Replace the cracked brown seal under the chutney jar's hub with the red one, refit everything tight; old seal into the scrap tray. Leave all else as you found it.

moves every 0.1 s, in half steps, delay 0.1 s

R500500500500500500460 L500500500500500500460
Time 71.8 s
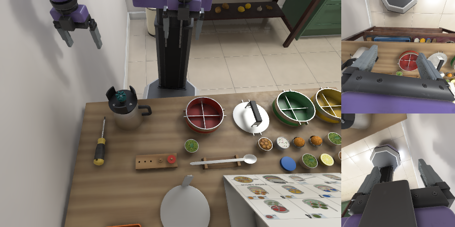C560 R426610386500600500400500508094e455504445 L511603389500600500600500492094e590524407

R503486484500498500460 L488496490506486506460
R506466458500496500460 L469490475515466515463
R511438424500494500481 L444482452529440527500
R514416394500492500500 L420474433541416536500
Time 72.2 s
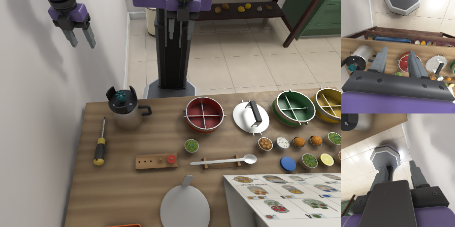C560 R426607382500600500400500507046e455504445 L509602387496600504600504502050e590525406

R520404377500490500500 L405470417546400544500
R527400373500488500500 L395466408550392546500
R538416393500486500500 L393462404552388548500e493558460
R549442424498482500500 L393460402552388550500e493552466
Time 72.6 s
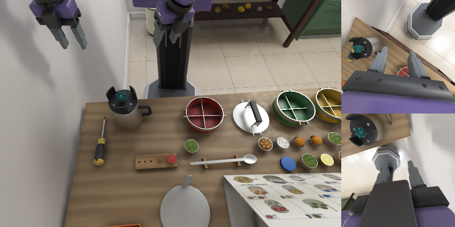C560 R430593363500600500400500501046e454505439 L494598374467593519582518555050e588533399

R548470458498484500500 L395458402552388550500e493546472
R533486481 L399460402550392548500e489538478
L413464411542404544500
R504498498500498498500 L431470425535422535500
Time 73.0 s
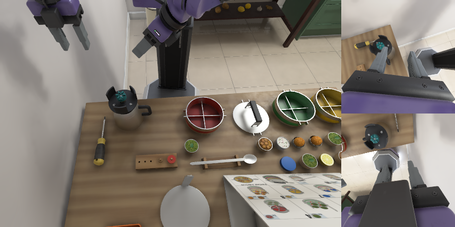C560 R436587356499600500400499494046e454507435 L478591359435575513531511595050e586541394

L452478448523446525500
hold
hold
hold
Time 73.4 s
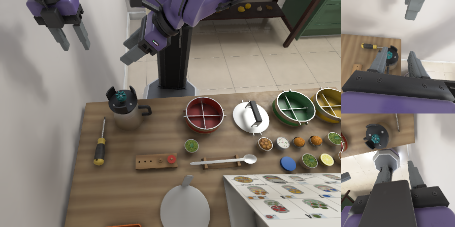C560 R436587356500600500400500493046e453508434 L470588351424565501501500600050e584543392

hold
hold
B499500500
B490500500
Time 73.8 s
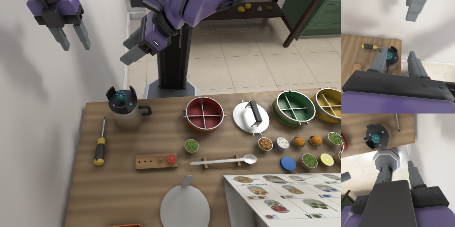C560 R437587356500600500400500493046e453508434 L470588351423564500500500600050e584543392

B475500500
B459500500
B448500500
B442500500
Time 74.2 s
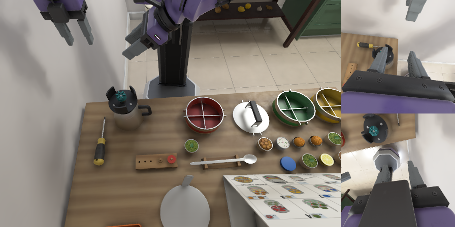C560 R437588365500600501400500493046e454508443 L471589360423564501501499600050e585543401

B443500500
B452500500
B466500500
B483500501
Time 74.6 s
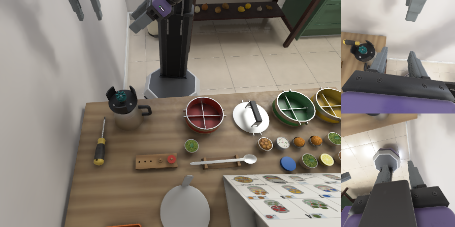C560 R439586390500600499400500493046e456508465 L473587385423564500500501600050e587543423

B496500507
B502500521
B501500539
R506500500 L506500500 B500500555
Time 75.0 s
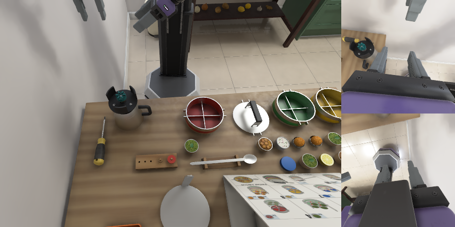C560 R443587388501600500401501490046e457508468 L477588384424565498497500600050e589543429

B500500565
R508496504 B500500571
L502500500 B500500572
B500500568
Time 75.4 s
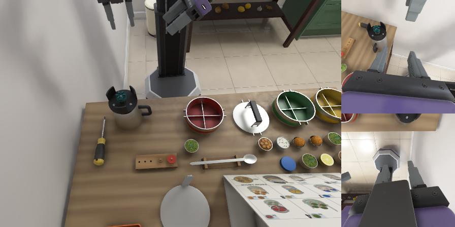C560 R468587379500600500404500472046e466508460 L502588381425564484479500598050e603543444

L498500498 B500500558
B500500545
L498498502 B500500528
R494498502 B502500511
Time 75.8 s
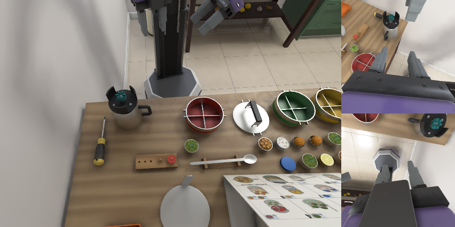C560 R490587374500600500410500457046e476508454 L523588382428564472464500593050e613543461

R492500500 L492500498 B510500501
B525500498
B541500499
B553500500
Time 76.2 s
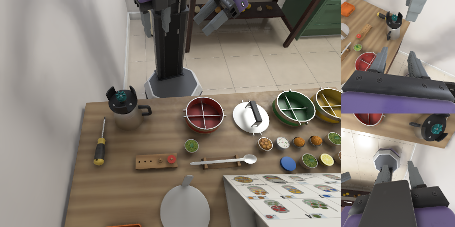C560 R491586370501600499410500456046e478508449 L524587377429564471463501593050e615543459

B559500500
B560500500
B554500500
B543500500
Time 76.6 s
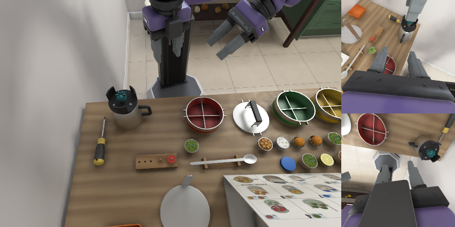C560 R500587345500600500410500456046e484508428 L533589352429564472463500593050e622543437

B527500500
B512500499
B502500490
B499500473
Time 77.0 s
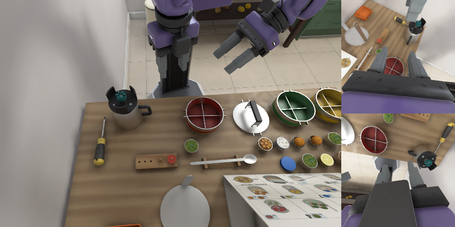C560 R502587335500600501410500456046e488508415 L535589343429564472463500593050e625543425

R496498504 B499500454
R492502496 L494502496 B500500440
B500500432
L496502498 B500500430
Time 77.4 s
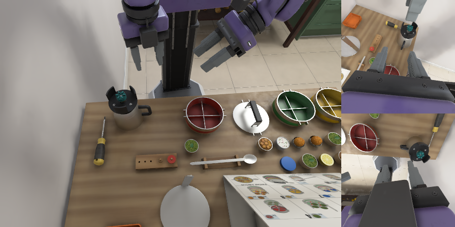C560 R483587340500600500405500469046e482508419 L517588343426564481476500597050e619543414

B500500435
B500500445
B500500460
B500500478
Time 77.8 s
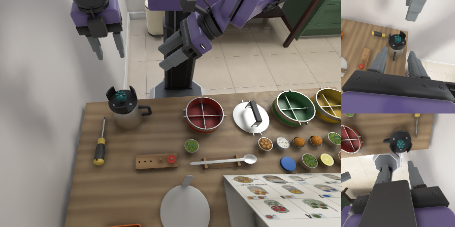C560 R459587349501600500401501486046e472508427 L493588346424564495493500600050e606543397

R506502498
R506500498 L506500498
hold
hold
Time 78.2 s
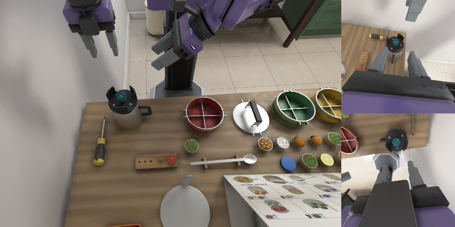C560 R457587350500600500401500488046e470508429 L491588346423564497495500600050e603543394

hold
hold
hold
R502500500
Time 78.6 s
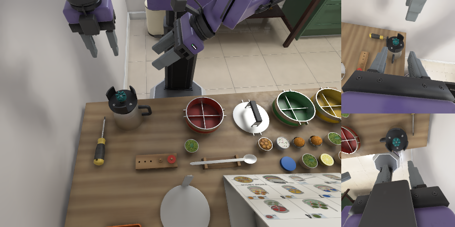C560 R457587350500600500401500488046e470508429 L491588346424564496495500600050e603543394

hold
hold
hold
hold
R500504500 L500504500
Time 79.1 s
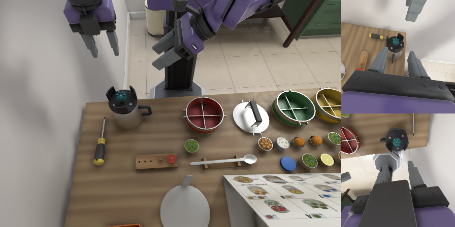C560 R457587350500600500401500488046e470508429 L491588346423564496495500600050e603543394

R500518500e500518500 L500518500e500518500
R500536500e500536500 L500536500e500536500
R500556500e500552500 L500556500e500554500
R500568500e500558498 L500568500e500562498
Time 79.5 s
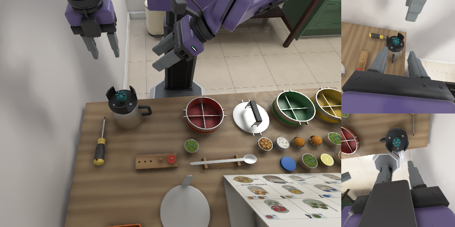C560 R457589350500600500401500488046e470510429 L491590347424564496495500600050e603545394

R500568500e500558498 L500568500e500562498
R500562500e500558498 L500562500e500560500
R500554500e500558500 L500556500e500556500
R500552500e500558502 L500552500e500556500
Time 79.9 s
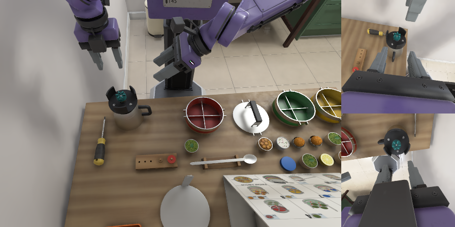C560 R457600350500600500401500488046e470519429 L491601346424564497495500600050e603555393

R500546500e500556504 L500546500e500552502
R500532500e500542504 L500530500e500540502
hold
hold
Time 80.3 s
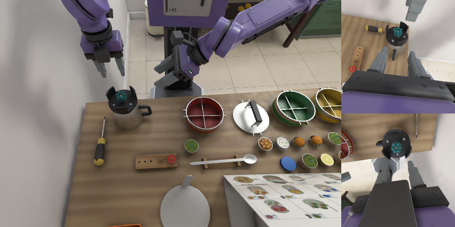C560 R457608350500600500401500488046e470528429 L491609346424564496495500600050e603563394

hold
hold
L500502500
hold
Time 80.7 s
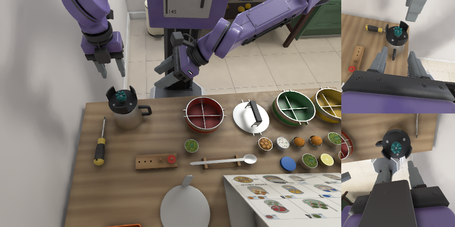C560 R457608350500600500401500488046e470529429 L491609346423564496495500600050e603564394

R500508496500498500500 L502510500
R502528488500494500500 L504534500
R505550476500490500500 L506566498500498500500
R505570470500488500500 L504604496
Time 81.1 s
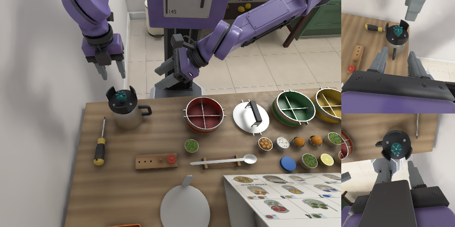C560 R458610349500600500401500486046e470529428 L491612347424564496495500600050e603565393

R505578468500488500500 L502628496
R505580476500488500500 L496640498e491560478
R503576486 L488634500
R502568494500492502500 L478620501
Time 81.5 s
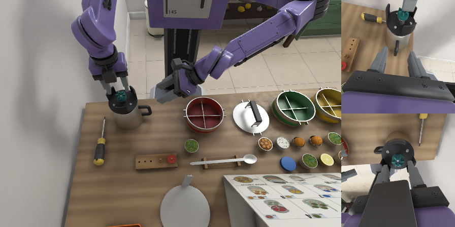C560 R458622344500600501402500480046e469533421 L491631346423564496495500600050e604573390

R500556500 L468602499500498500500
R500538500 L454586498
L448572496
L444558498
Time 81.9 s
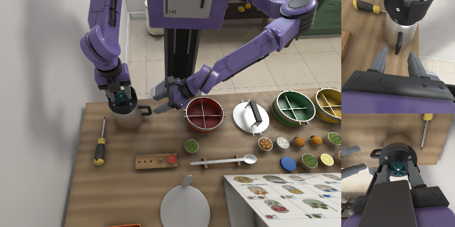C560 R458631344500600501403500477046e469536417 L486648345423564496494500600050e598583387

L452544498
L468526499
hold
hold
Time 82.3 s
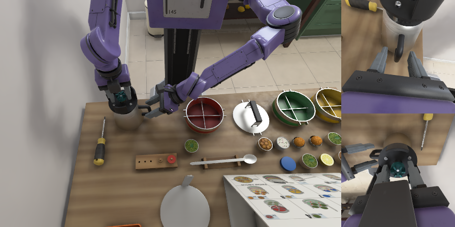C560 R458632344500600500403500477046e469536417 L479655345424564496494500600050e590588385

hold
hold
R500500500500450500460 L500500500500500500460
R500500500500400500460e462492503 L500500500500500500460
R500498500500358500467 L500500500500500500460
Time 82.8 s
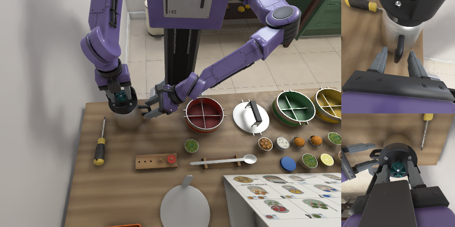C560 R458632344499600501404500473033e469536417 L479655345424564495494500600045e589589385

R500498502500342498500 L500500498500500500485
R502498500500336498500 L498500500
R502498502500336498500
R504498502500336498500e424504501
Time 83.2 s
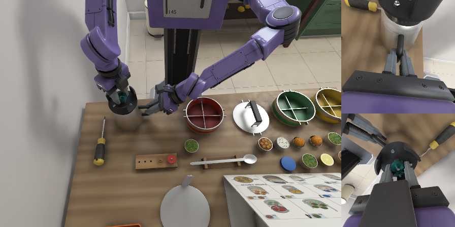C560 R458632344499600500452500412031e459535417 L479655345423564496494500600014e590589385

R504498502500336498500
R504498502500336498500
R504498502502336498500
R504498504502336498500
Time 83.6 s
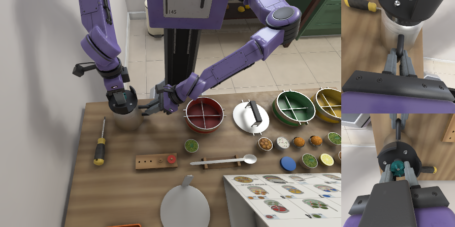C560 R458631344499600499539500408031e447536417 L479655345423564496495500600014e590589385

R504498504502336498500
R502498504500336498500
R502498502500336498500
R502498502500336498500
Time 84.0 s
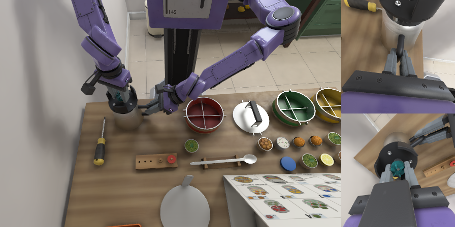C560 R458631344499600500596501473031e434541416 L479655345423564496495500600014e590589385

R502498502500344498500e426558491
R500496502500388498500
R500496502500436498500e462534497
hold
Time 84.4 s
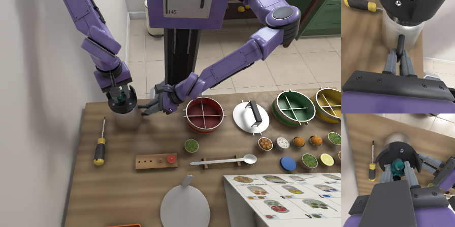C560 R459631344500600500584500554031e423548415 L478655345424564496495500600014e589589385

hold
hold
hold
R500500502500500500500
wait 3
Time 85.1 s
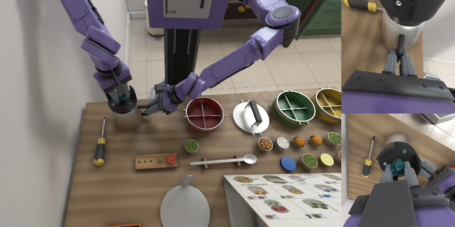C560 R458631344500600500577500563031e421551415 L478655345424565496494500600014e589589384

R500500500
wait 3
R500498502500550500511
R500496502500600500500
R502496500500644500500
R502498500500658500500
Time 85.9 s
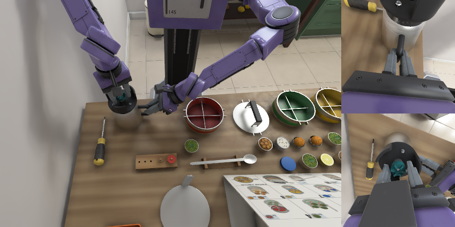C560 R458631344500600500588500547042e423549415 L478655345424564496494500600014e589589384

R500500498500662500500
R500500500500662500500
R500498500500662500500
R500498500500662500500
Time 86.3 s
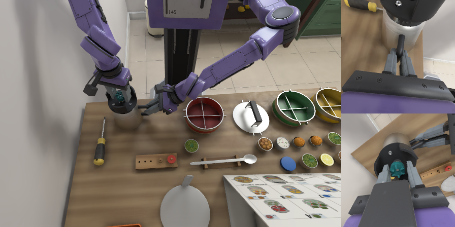C560 R459631344500600500592500462042e433541416 L478655345424564496494500600014e589589384

R500498498500662500500
R500500498500662500500
R500500498500662500500
R500500500500662500500
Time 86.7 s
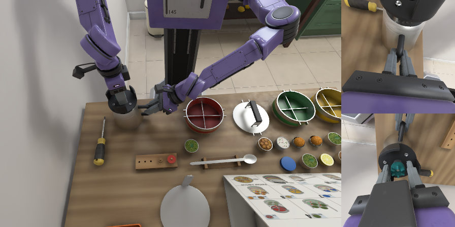C560 R459631344500600500528500404042e445537417 L478655345424564496494500600014e589589384

R500500500500662500500
R500500500502662500500
R500500500502664500500
R500500500500654500500
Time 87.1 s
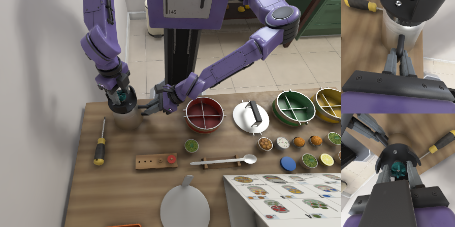C560 R458631344500600500442500418042e457535417 L478655345424564496494500600014e589589384

R500500500500612500500e554506500
R500500500500564500500
hold
hold
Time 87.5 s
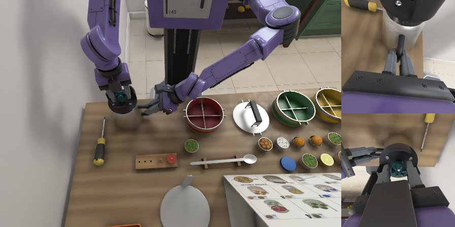C560 R458631344500600500403500474042e467536417 L478655345424564496494500600014e589589384

hold
hold
R502500500500450500460
R500500500500400500460
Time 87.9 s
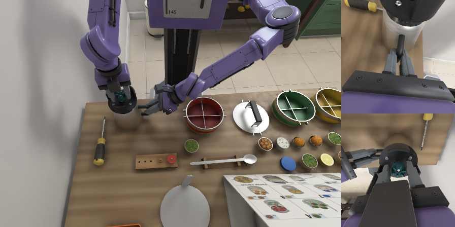C560 R458631344500600500403500477042e467536417 L478655345424564496494500600014e589589384

R500498500500358500462
R500500500500342500500
R498498500500338500500
R498498500498338500500e422504501
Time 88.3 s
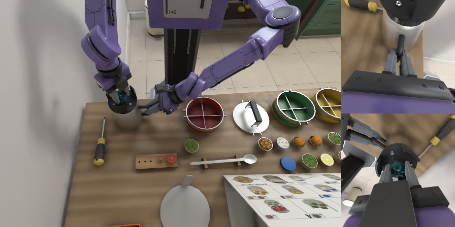C560 R459631344499600500443500418033e459535417 L478655345424565496494500600014e589589385

R498498500498338498500
R498498500498338498500
R498498500498336500500
R498498500498336500500
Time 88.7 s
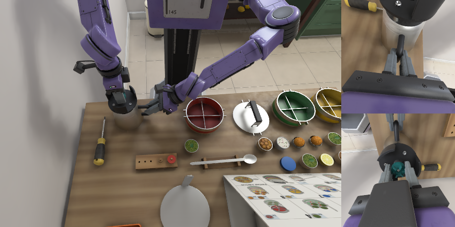C560 R458631344500600500529500404033e446536417 L478655345424564496494500600014e589589385

R498498500498338500500
R498498500500338500500
R500498498500338498500
R500498500500338498500
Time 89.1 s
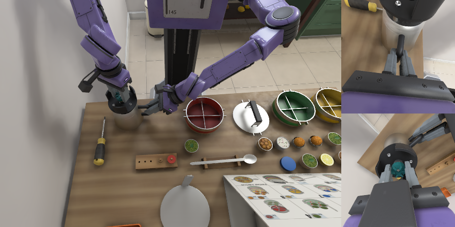C560 R458631344499600500593500463033e434541417 L478655345423564496494500600014e589589385

R500498500500338498500
R500498500500346498500
R500498500500388498500
R500498500500436498500
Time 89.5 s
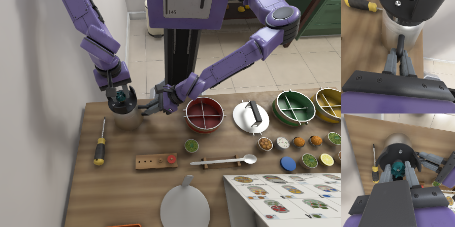C560 R458631344500600500588500548033e423548415 L478655345423564496494500600014e590589385

hold
hold
hold
hold
